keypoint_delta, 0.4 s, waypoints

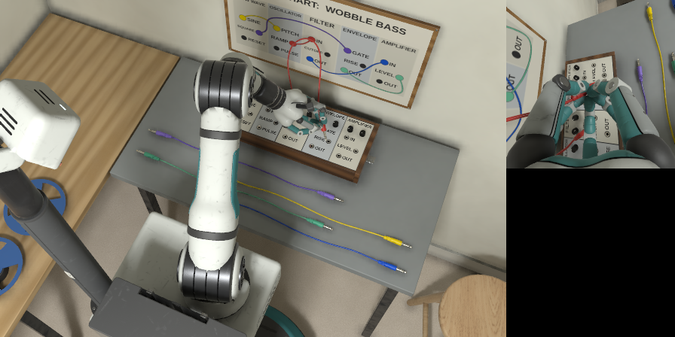R 138 1367 879, 73 68 -7, -68 72 -8, 7, tips 0 -17 145, 6 -5 140, 6 7 141, -6 5 140, -17 -2 144. Base. Camera 2347, -3 88 48, 100 3 0

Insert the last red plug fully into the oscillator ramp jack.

R437502517493505542502493558t500511494i498504498m496496497r503499498l516491493 B500500500
